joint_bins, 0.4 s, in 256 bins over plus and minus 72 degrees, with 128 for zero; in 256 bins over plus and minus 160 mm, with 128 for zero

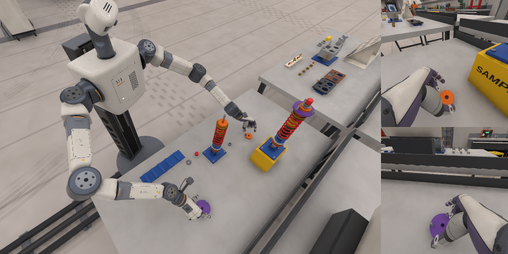R joints 75 44 -110 80 22 -27 130, 692 -234 65, 29 50 -82, 86 -50 0, 66, tips 15 -8 124, 15 101 125, 6 44 74, -10 40 66, -21 39 59. L joints 53 36 -67 59 20 -42 113, 758 338 49, 47 -32 -82, -57 -82 0, 41, tips 15 -8 125, 15 -85 125, 7 -44 74, -10 -40 66, -21 -39 60. Torso joints 680. Base. Camera 721 -455 987, -28 54 -80, 87 49 3

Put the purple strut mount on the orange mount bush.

119 125 133 120 121 131 131 175 128 128 128 128 128 128 128 128 128 128 128 128 128 128 128 128 128 128 128 128 128 128 111 128 128 128 128 128 128 128 128 128 128 128 128 128 128 128 128 128 128 128
